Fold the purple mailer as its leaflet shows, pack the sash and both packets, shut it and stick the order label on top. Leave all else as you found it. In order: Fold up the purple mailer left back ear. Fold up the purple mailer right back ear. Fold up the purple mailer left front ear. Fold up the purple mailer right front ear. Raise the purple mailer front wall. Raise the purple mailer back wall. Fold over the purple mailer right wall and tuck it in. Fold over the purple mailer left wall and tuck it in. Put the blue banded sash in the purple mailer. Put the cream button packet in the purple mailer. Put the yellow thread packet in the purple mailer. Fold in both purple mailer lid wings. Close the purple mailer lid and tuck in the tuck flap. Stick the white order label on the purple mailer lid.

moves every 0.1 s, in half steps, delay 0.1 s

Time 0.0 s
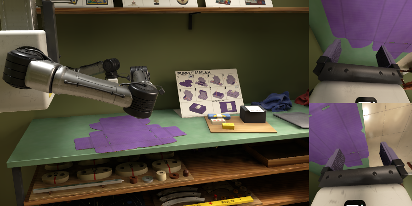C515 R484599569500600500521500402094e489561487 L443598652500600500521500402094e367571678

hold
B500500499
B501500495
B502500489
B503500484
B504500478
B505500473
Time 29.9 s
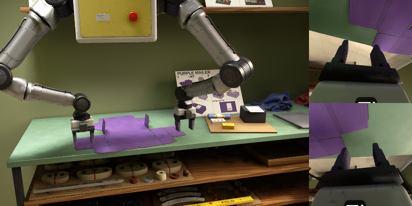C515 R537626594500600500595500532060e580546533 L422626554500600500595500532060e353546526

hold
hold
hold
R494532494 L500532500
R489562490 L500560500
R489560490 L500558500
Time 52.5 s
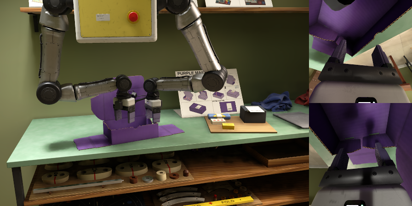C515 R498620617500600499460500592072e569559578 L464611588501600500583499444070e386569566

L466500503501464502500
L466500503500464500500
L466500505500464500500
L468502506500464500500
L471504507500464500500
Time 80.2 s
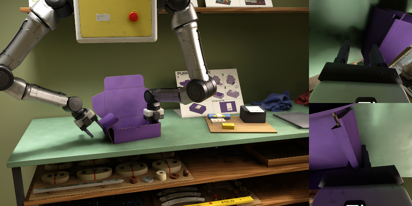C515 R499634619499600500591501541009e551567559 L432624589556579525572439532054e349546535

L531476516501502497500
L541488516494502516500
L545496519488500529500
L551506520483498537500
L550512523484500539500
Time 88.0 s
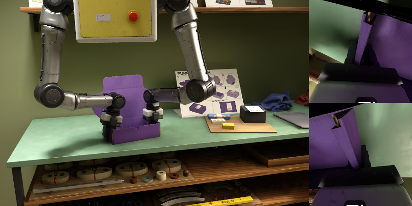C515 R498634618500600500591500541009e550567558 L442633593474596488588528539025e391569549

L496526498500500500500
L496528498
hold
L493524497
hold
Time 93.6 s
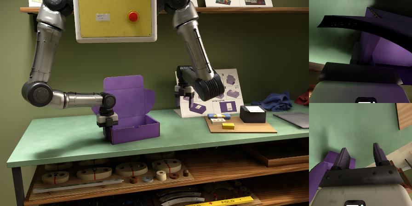C515 R542607634499600500588500453063e558564553 L443633594500600500591500541009e382566544

R558506539502538499500
R556506540502538499500
R556506540499538498500
R558504539499538498500
R558504539500538500500
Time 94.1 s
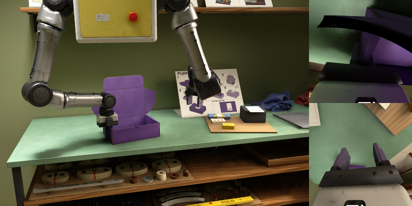C515 R557608644500600500566500425063e557565561 L443633594500600500591500541009e382566544

R558506539502538499500
R556506540502538499500
R555504538500536500500
R557504537500536500500
R558506539499538498500
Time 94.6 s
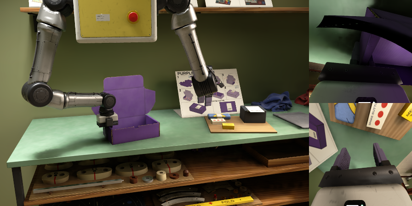C515 R572610655499600500536500407063e557565573 L443633594500600500591500541009e382566544

R556506540499538498500
R556504540502538499500
R558504539502538499500
R554504536502536499500
R534502523500522500500
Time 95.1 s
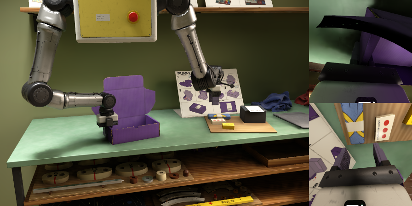C515 R588611666500600500502500400063e558562588 L443633594500600500591500541009e382566544

R512500507
hold
hold
hold
hold
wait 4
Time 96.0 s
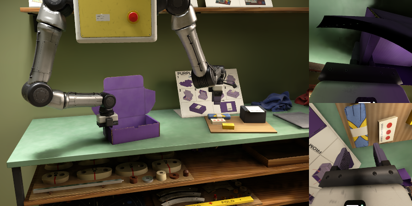C515 R590611667500600500495500400063e559560592 L443633594500600500591500541009e382566544

hold
R506514501499500498519
R513530501 L498500504
R516536499 L501500528500504500500
R516534499 L504502554500508500500
R515534502 L509500570500510500500
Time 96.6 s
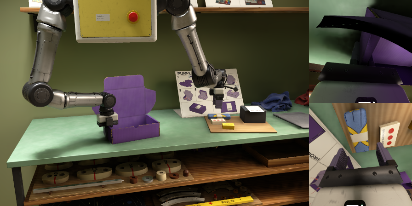C515 R593618667500600499495499400082e560559594 L443633599500600500592500538009e383567548

R514534503 L509500570500510500500
R507534500 L507502567500508500500e514506560
R504532500 L507502567500508500500
R503530501 L507502569500508500500
R501530502 L508502568500508500500
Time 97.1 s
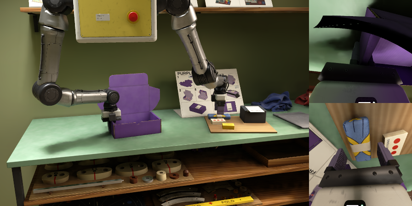C515 R595626668500600500495500400082e560557597 L445633616500600500595500531009e386569560

R500530500 L509502566500508500500
R499528498 L507500562500508500500
R500516500 L503500538500506500500
L501500513
hold
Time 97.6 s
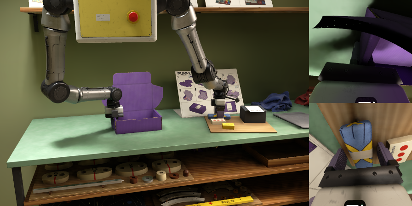C515 R595632668500600500496500400082e560556600 L446633630500600500597500525009e390569573

hold
R500500500
hold
L502500499
L503500501
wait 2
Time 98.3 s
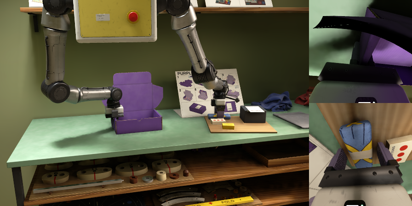C515 R595632668500600500495500400082e560556601 L446633630500600500597500525009e391569573

hold
R500500500500500500460 L500500500500500500538
hold
hold
hold
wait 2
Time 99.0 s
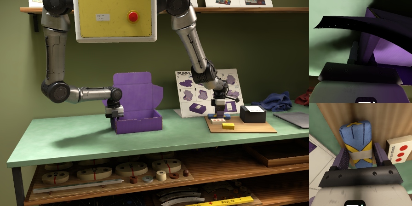C515 R595632668500600500495500400058e560556601 L447633630500600500597500525026e391569573

hold
hold
hold
hold
R500494500
R496458500500500500492
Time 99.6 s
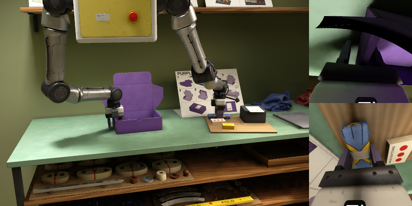C515 R595632668500600500495500400048e560556601 L446633630500600500597500525047e391569573

R491418501 L500492500
R488396500 L500456500
R488402500 L500418500
R491438501 L500398500e480496506
R497478499 L500402500e484496512
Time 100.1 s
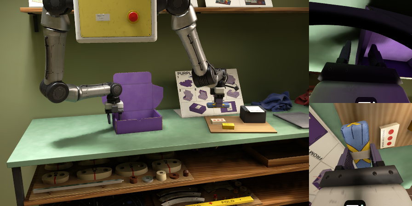C515 R593611668501600500496500400047e560559593 L447622630500600500597500525047e388568573

R500498500500500500504 L498438501
hold
L500498500
hold
L500500500
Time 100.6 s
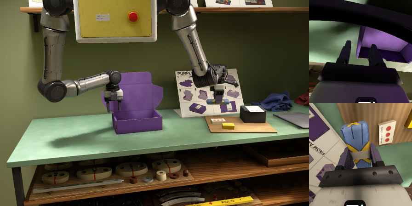C515 R593610668501600500495500400047e560559593 L446611630500600500597500525047e387568574

hold
hold
R463496486500484500500 L465490494
R422494471500470500500e481524448 L430478488
R399498460498462501500 L410474482
R402498463498462501500 L414474484
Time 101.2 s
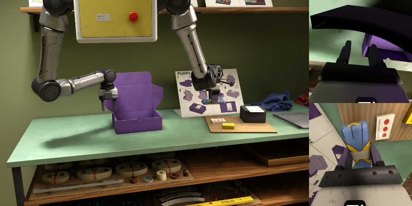C515 R583609664501600500510500400047e558562587 L437608628500600500597500525047e381567572

R410494467501462502500 L420474487
R407494467501462502500 L418474486
R404496464498460501500 L415476483
R405496466498460501500 L420476487
R409496466498462501500 L451484494
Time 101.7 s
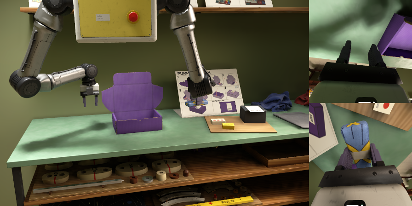C515 R555608653501600500548500412047e551567572 L413600623500600500597500525047e358558563

R409496466498462501500
R408496468500462500500
R408496471500462500500
R403498472498462501500
R404500476498462501500
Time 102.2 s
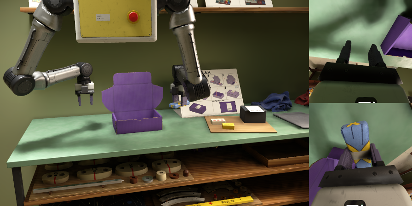C515 R533607645501600500573500431047e547569565 L411600623500600500597500525047e357557562

R404500481500462500500e486502500
R404500483501462502500
R402502484501462502500
R401504487498462501500
R400504488498460501500
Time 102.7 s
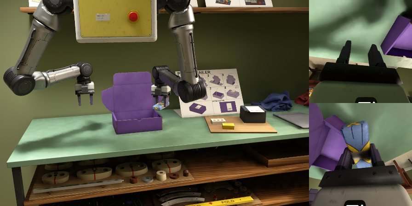C515 R507607640500600500592500461047e541570565 L411600623500600500597500525047e357557562

R401502487500460500500
R401502487500462500500
R401504487498464501500
R400502488499462503500
R401504487501462502500
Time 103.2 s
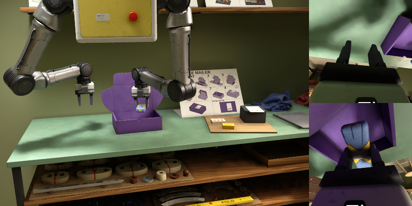C515 R480608636500600499600500496047e531571571 L411600623500600500597500525047e357557562

R406514487500462500500
R411526488498466501500
R441552493500478500500
R472574497501490502500
R494584499501496502500
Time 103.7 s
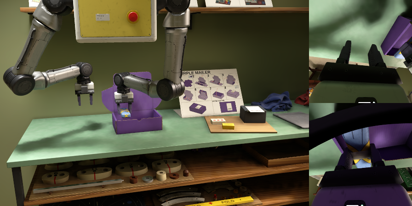C515 R459617633501600500597499524047e519570577 L411600623500600500597500525047e357557562

R500578500
R501562502
R500544500
R502524499
hold
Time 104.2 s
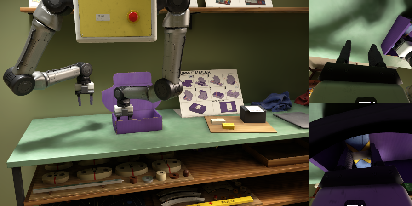C515 R459634633500600500597500525047e517570578 L411600623500600500597500525047e357557562

hold
R502500499500500500515
hold
hold
hold
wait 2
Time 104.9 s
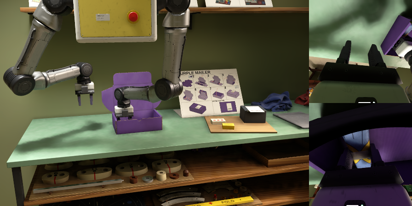C515 R459634633500600500597500525047e517570578 L411600623500600500597500525047e357557562

hold
hold
R500494500
R501456497e512502500
R501414494
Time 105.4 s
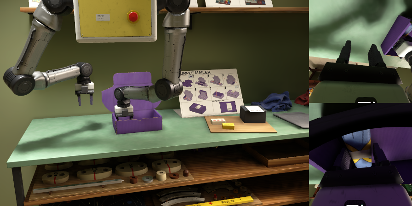C515 R459633633500600500597500524062e517570578 L411600623500600500597500525047e357557562

R505394492
R515396493497506499500
R540422500497518499500
R569452508499528498500
R587478510499536498500
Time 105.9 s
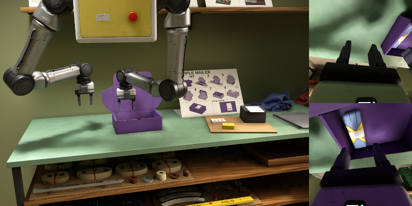C515 R467608633500600500599500514062e524571574 L411600623500600500597500525047e357557562

R593492512500538500500
R591498513500538500500
R590496514500538500500
R590496514501538497500
R590496514501538497500e537496483
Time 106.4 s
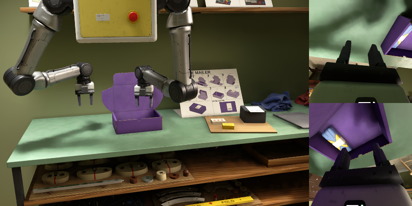C515 R489606636499600500598501482062e532571568 L411600623500600500597500525047e357557562

R591498513500538500500
R591496513500538500500
R589496512500536500500
R589498512500536500500
R591500513499538498500
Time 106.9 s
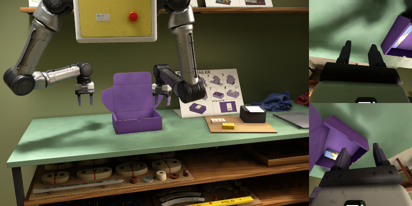C515 R515605640499600500585501447062e542569563 L411600623500600500597500525047e357557562

R590500511499538498500
R589502509502538499500
R588504508502536499500
R590506507499536498500
R590506507499538498500
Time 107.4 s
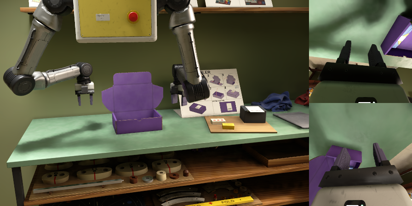C515 R537606642499600500564500423062e546569561 L411600623500600500597500525047e357557562

R590508507500538500500
R590510504500538500500
R590510504502536499500
R590508507502536499500
R590510507500538500500
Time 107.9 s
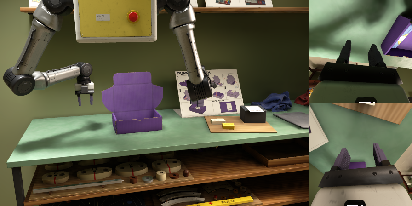C515 R564609644499600500531500405062e550567564 L411600623500600500597500525047e357557562

R589510505499538498500e525492520
R590510504499536498500
R585508503501534497500
R552504503502522499500
R517502501
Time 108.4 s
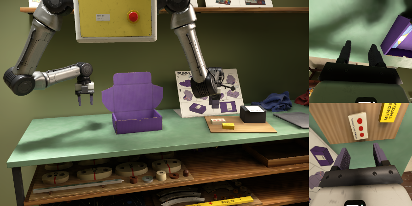C515 R584611645500600500501500400062e555566568 L411600623500600500597500525047e357557562

hold
hold
R509522499499500498514
R516546499
R518556498
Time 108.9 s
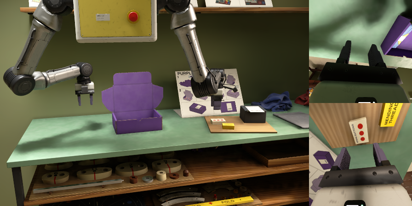C515 R586614645500600500500500400062e556565569 L411600623500600500597500525047e357557562

R515552497
R511550498
R506548501
R501546502
R500542500
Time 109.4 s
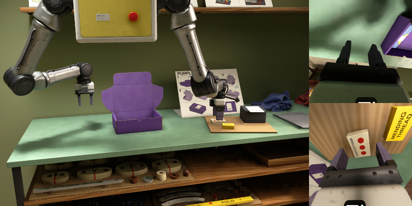C515 R589628645500600500500500400076e556565572 L411600623500600500597500525047e357557562

R499526498
hold
hold
R500500500
hold
R500500500500500500467
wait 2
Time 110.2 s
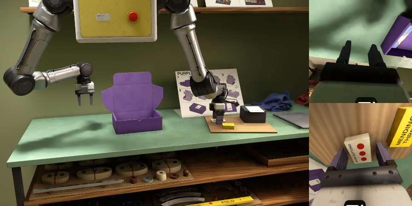C515 R589633645500600500500500400076e555565574 L411600623500600500597500525047e357557562

hold
hold
hold
hold
hold
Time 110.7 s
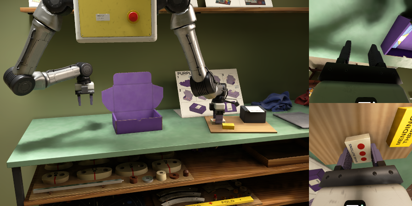C515 R589633645500600500500500400049e555565574 L411600623500600500597500525047e357557562

R497476499
R493436500500500500492
R491406501
R488396500
R491418501
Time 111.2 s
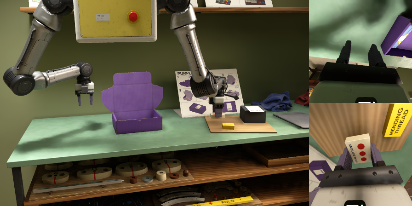C515 R588621645500600500500500400049e555566570 L411600623500600500597500525047e357557562

R496460498
R499492498
R500500500498500501504
hold
hold
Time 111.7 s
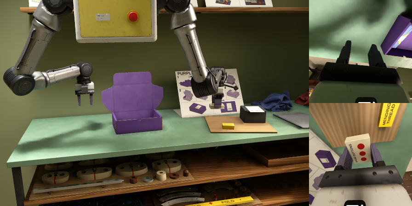C515 R586610645500600499500499400049e556565570 L411600623500600500597500525047e357557562

hold
hold
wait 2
R467498500500484500500
R435496499500468500500
R418498498500462500500e489506476
